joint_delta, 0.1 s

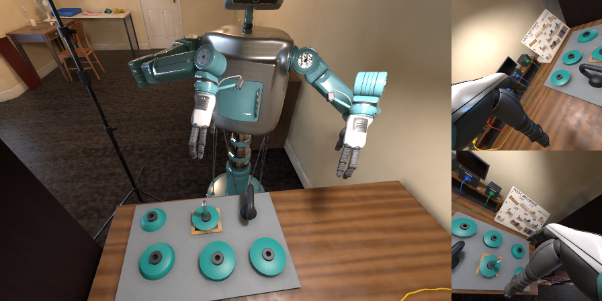R joints 93 13 -73 95 53 -99 74, 513 -4 1176, 0 0 -100, 100 0 0, 96, tips 15 -12 123, 21 106 124, 4 106 125. L joints 24 55 11 125 57 -102 23, 420 391 1134, 0 0 -100, -100 0 0, 96, tips 15 12 123, 21 -106 124, 4 -106 125. Torso joints 386. Base. Camera 944 184 1566, -71 -21 -67, -29 96 1

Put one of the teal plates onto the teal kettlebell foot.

R500499500499501499500500 L500500501499501500499500 B550514499
